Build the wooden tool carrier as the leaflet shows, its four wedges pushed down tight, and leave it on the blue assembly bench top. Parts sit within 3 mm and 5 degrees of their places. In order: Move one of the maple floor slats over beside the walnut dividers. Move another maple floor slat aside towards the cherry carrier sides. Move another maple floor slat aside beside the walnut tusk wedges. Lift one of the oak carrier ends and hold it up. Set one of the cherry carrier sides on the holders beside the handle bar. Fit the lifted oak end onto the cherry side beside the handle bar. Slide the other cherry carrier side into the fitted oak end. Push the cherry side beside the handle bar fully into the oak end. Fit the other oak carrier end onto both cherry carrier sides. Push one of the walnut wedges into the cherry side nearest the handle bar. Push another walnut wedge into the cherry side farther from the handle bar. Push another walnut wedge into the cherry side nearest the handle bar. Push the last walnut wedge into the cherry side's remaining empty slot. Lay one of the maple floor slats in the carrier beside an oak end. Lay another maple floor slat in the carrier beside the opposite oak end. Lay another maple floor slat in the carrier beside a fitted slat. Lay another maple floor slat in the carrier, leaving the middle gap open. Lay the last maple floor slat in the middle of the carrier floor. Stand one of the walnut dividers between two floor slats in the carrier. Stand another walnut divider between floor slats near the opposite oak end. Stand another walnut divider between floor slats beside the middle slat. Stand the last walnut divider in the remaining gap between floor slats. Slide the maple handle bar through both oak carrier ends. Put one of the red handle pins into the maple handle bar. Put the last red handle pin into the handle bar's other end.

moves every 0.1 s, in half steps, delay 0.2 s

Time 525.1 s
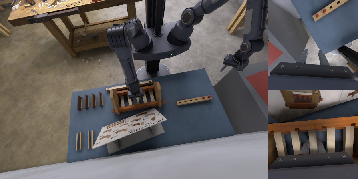C565 R483736330503598483401501485025e474603361 L635694363500600500410500545038e626582420

hold
R500500502500500500513
hold
hold
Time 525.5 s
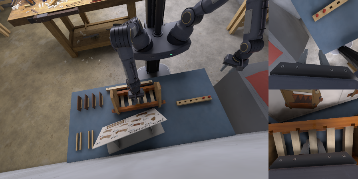C565 R483736330502598483401500485025e476603361 L634694363500600500410500545038e626582420

hold
hold
hold
R497488503
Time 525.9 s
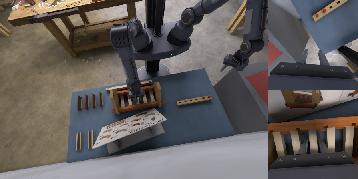C565 R483736330502599483401500485038e476603361 L635694363500600500410500545038e626582420

R498466507
R492438516
R482414527
R464402538
